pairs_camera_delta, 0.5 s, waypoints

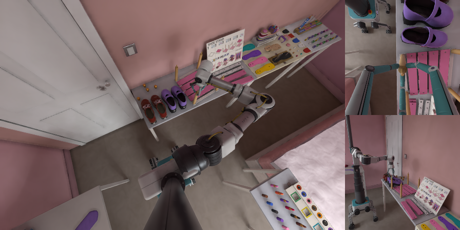R 201 -181 1101, 0 36 93, 5 -93 36, 21, tips 0 -16 199, 15 8 199, -15 9 199. Base. Camera 1169, 0 -36 -93

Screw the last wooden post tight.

position x=+0 y=-1 z=+0 rotation rx=+0.3 ry=+26.2 rz=+66.9 grip=-15 thumb thumb_x=+0 thumb_y=+14 thumb_z=-5 index index_x=-18 index_y=-8 index_z=-7 middle middle_x=+17 middle_y=-10 middle_z=-7 | base forward=+0 left=+0 turn_left=+0.0
